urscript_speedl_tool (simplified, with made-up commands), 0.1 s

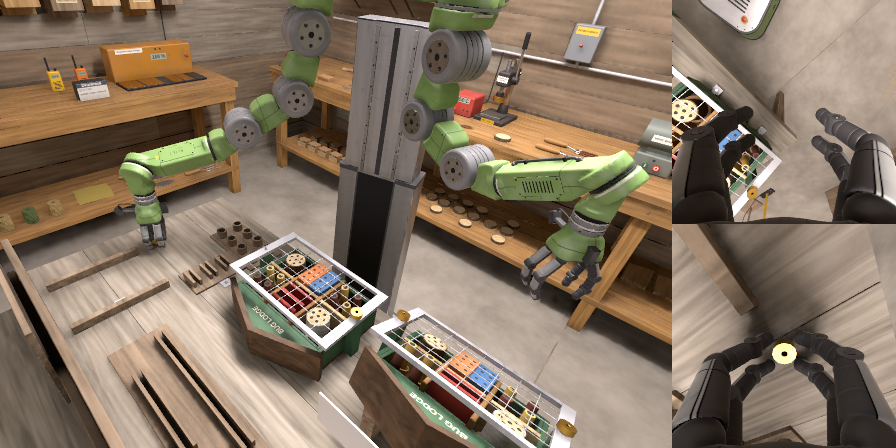R -513 765 941, 0 100 0, -29 0 96, 22, tips 18 -19 147, 18 19 147, -18 19 147, -18 -19 147. L 481 519 558, 0 100 0, 100 0 7, 70, tips 19 43 147, 18 -43 147, -18 -43 147, -18 43 147. Base. Camera 1581, 4 57 82, 100 -7 0

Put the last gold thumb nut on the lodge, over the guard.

right: speedl(in_tool([0.000, 0.000, 0.000, 0.00, 0.00, 0.00]), a=5)
right: rq_move(228)
right: set_thumb([0.000, 0.020, 0.000])
right: set_index([0.000, -0.020, 0.000])
right: set_middle([0.000, -0.020, 0.000])
right: set_ring([0.000, 0.020, 0.000])
left: speedl(in_tool([0.000, 0.000, 0.000, 0.00, 0.00, 0.00]), a=5)
left: rq_move(114)
left: set_thumb([0.000, 0.000, 0.000])
left: set_index([0.000, 0.000, 0.000])
left: set_middle([0.000, 0.000, 0.000])
left: set_ring([0.000, 0.000, 0.000])
set_base([0.000, 0.000, 0.00])
